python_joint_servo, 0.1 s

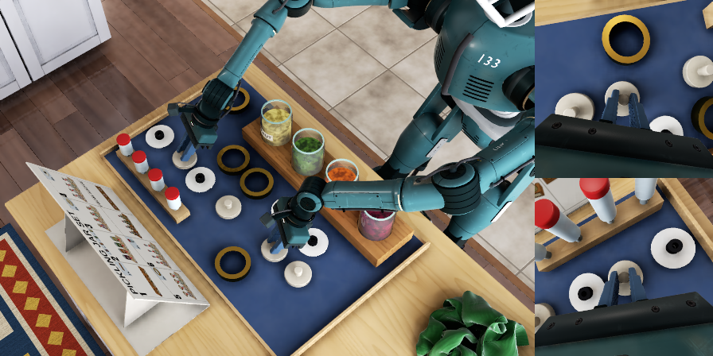R joints 91 33 -120 56 -95 40 42, 696 -326 39, 52 -8 -85, -15 -99 0, 18. L joints 91 7 -117 58 -90 47 38, 645 24 40, 40 -14 -91, -33 -95 0, 18. Torso joints 364. Base. Camera 1039 682 1497, -28 -47 -84, -84 54 -2
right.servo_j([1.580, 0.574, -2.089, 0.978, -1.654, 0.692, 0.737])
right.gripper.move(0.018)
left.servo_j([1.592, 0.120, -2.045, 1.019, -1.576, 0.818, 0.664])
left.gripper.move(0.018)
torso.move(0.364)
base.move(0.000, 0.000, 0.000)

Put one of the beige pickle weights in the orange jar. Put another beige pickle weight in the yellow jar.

right.servo_j([1.617, 0.598, -2.096, 1.038, -1.676, 0.711, 0.773])
right.gripper.move(0.008)
left.servo_j([1.619, 0.133, -2.038, 1.048, -1.572, 0.836, 0.673])
left.gripper.move(0.008)
